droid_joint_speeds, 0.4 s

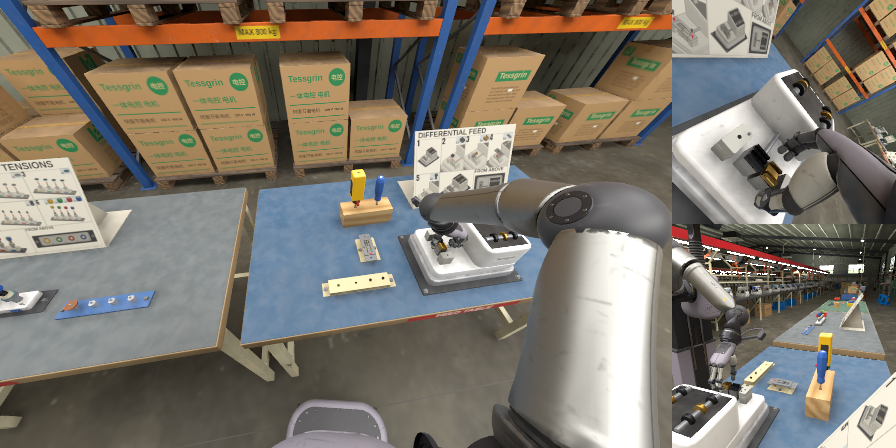R joints 124 23 16 86 -81 -60 124, 554 -301 115, 0 0 -100, 20 -98 0, 51, tips 12 7 105, 20 71 105, 5 71 105, -9 33 54. Torso joints 781. Base. Camera 130 2 653, 67 4 -74, 5 -100 0

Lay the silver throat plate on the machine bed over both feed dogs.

[0.08, -0.01, 0.02, 0.02, 0.05, -0.06, -0.05, 0.35, 0.002, 0.001, 0.000, 0.000, 0.000, 0.000, 0.000, 0.000, 0.000, 0.000, 0.000, 0.000, 0.000, 0.000, 0.000, 0.000]
